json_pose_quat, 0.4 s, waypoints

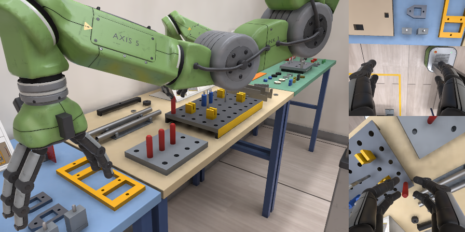R 531 -42 997, 0 -1 -100, 50 87 -1, 28, tips 18 -22 147, 18 22 146, -18 22 147, -18 -22 147. L 255 586 1053, 0 0 -100, 0 -100 0, 126, tips 18 74 147, 18 -74 147, -18 -74 147, -18 74 147. Base. Camera -111 759 1322, 58 -72 -38, -78 -63 -1
{"right": {"position": [0.531, -0.042, 0.997], "rotation": [0.001, 0.259, 0.966, -0.004], "gripper": 0.028, "thumb": [0.018, -0.022, 0.147], "index": [0.018, 0.022, 0.146], "middle": [-0.018, 0.022, 0.147], "ring": [-0.018, -0.022, 0.147]}, "left": {"position": [0.255, 0.586, 1.053], "rotation": [0.000, 1.000, 0.000, -0.001], "gripper": 0.126, "thumb": [0.018, 0.074, 0.147], "index": [0.018, -0.074, 0.147], "middle": [-0.018, -0.074, 0.147], "ring": [-0.018, 0.074, 0.147]}, "base": [0.000, 0.000, 0.000]}

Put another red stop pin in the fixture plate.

{"right": {"position": [0.439, 0.095, 0.988], "rotation": [-0.002, 0.258, 0.966, 0.000], "thumb": [0.018, -0.023, 0.147], "ring": [-0.018, -0.021, 0.146]}, "left": {"rotation": [0.000, 1.000, 0.000, 0.000]}}
